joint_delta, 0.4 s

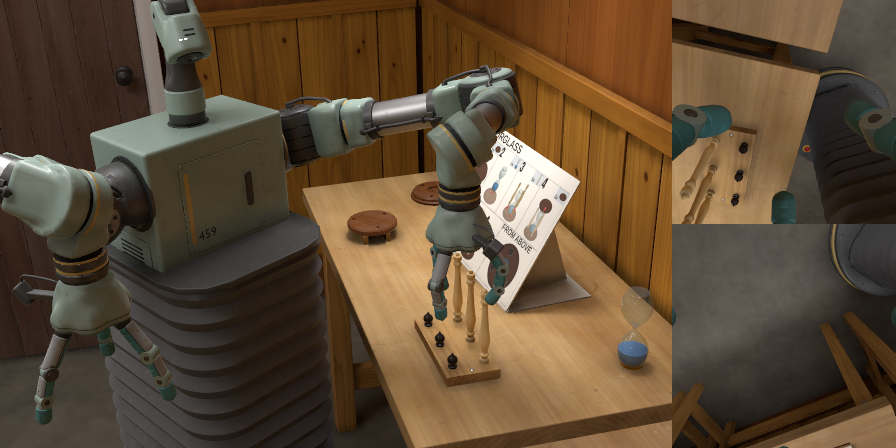R joints -11 129 12 119 -80 84 97, 360 -378 1119, 0 0 -100, 0 100 0, 142, tips 0 -82 147, 71 41 147, -71 41 147. L joints 106 31 -94 98 -113 112 -49, 495 129 1070, 0 0 -100, 17 -98 0, 80, tips 0 52 147, 40 -23 147, -40 -23 147. Torso joints 380. Base. Camera 1205 -745 1710, -68 61 -42, 69 72 -6

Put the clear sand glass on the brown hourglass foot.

R500500500500500500500500 L514622446449486501380485t500492500i498502500m502502500 B500500500
